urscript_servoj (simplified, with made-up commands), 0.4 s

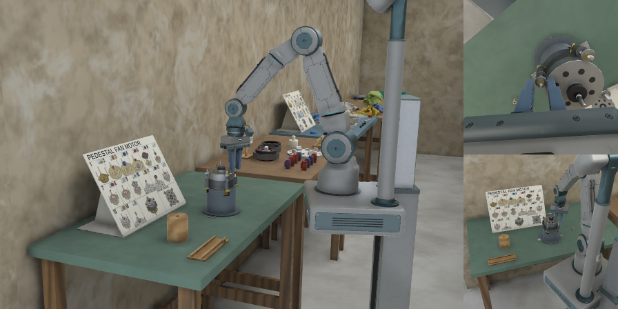R joints 19 15 4 125 -2 40 -147, 434 -101 990, 0 0 -100, 72 69 0, 20. Torso joints 549. Base. Camera 305 1854 1450, 7 -98 -21, -100 -7 1
servoj([0.3317, 0.2545, 0.0774, 2.1893, -0.0310, 0.6935, -2.5719])
rq_move(210)
set_torso([0.549])
set_base([0.000, 0.000, 0.0000])

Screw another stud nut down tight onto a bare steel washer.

servoj([0.3321, 0.2517, 0.0791, 2.1949, -0.0322, 0.6832, -2.5817])
rq_move(235)
set_base([0.000, 0.000, -0.0004])
